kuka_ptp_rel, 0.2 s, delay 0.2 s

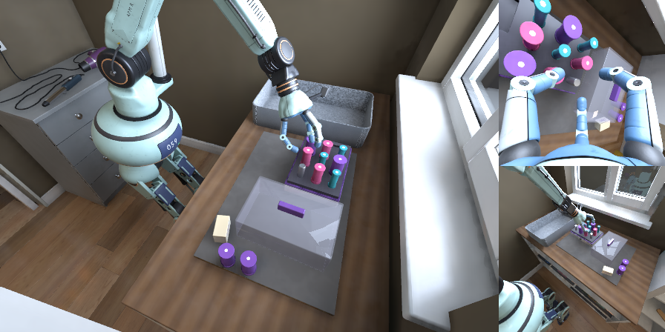R joints -8 23 109 106 -26 -13, 577 -13 177, 54 -32 -78, -16 -95 28, 60, tips 0 -38 147, 33 19 147, -33 19 146. Torso joints 268. Base. Camera 613 -547 638, -26 62 -74, 93 37 -1

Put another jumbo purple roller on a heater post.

PTP_REL {A1 7.59, A2 -0.20, A3 1.46, A4 -6.05, A5 8.39, A6 -3.36}
GRIP(59.6)
